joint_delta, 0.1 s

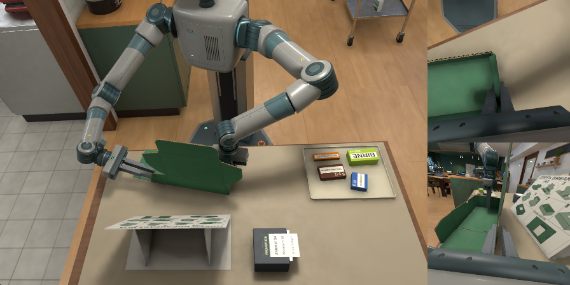R joints 62 20 -54 59 -56 74 -77, 707 21 80, -17 94 -30, 98 17 -3, 14. L joints 109 48 -124 108 -83 68 -115, 578 307 26, 0 1 -100, -18 98 1, 9. Torso joints 658. Base. Camera 1229 644 1138, -54 -33 -77, -41 91 -10

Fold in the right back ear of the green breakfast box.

R497557492573456413574500 L493498499497497492502491 B500500500
